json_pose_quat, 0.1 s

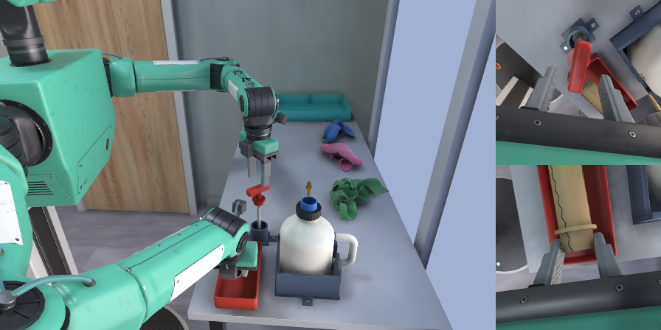R 474 -196 98, 5 44 -90, 99 -12 0, 36. L 542 24 212, -1 -1 -100, 54 -84 0, 50. Base. Camera 506 -775 685, 1 88 -48, 100 -3 -3
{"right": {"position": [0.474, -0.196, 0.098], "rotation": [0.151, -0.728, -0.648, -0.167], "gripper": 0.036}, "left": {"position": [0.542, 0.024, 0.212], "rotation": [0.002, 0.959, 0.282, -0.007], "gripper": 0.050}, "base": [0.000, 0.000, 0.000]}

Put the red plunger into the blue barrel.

{"right": {"rotation": [0.151, -0.728, -0.647, -0.168], "gripper": 0.023}, "left": {"position": [0.542, 0.023, 0.188]}}
